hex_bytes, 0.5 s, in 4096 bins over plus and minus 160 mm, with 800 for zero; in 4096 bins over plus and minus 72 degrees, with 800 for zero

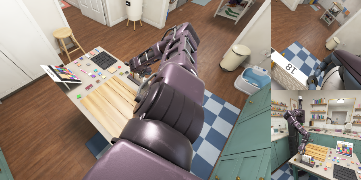R 55 618 534, -2 100 3, 68 -1 73, 10, tips 14 20 91, 15 49 92, 5 38 54, -8 35 49, -18 34 44. Base. Head -64 56. Camera 707, 0 83 56, 100 0 0

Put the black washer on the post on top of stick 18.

7FF802865801804800FFF800800800800800800800800800800800800800800800800800800800800
